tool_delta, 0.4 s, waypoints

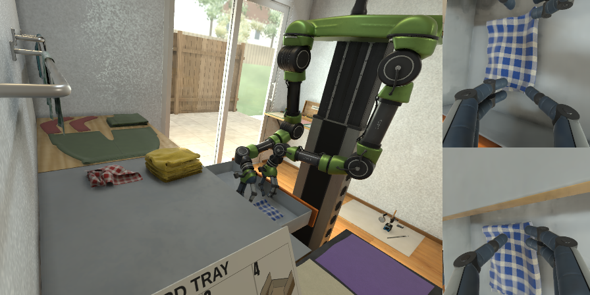R 191 615 924, -4 86 -51, -54 42 73, 28, tips 0 -23 146, 12 22 146, -12 22 147. L 310 614 1012, -4 85 -52, -54 42 73, 29, tips 0 23 145, 12 -22 146, -12 -22 146. Base. Camera 1382, 4 36 93, 99 -12 0

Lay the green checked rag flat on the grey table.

R546428417459499486499t500500500i500500500m500500500 L541427417459502485499t500500500i500500500m500500500
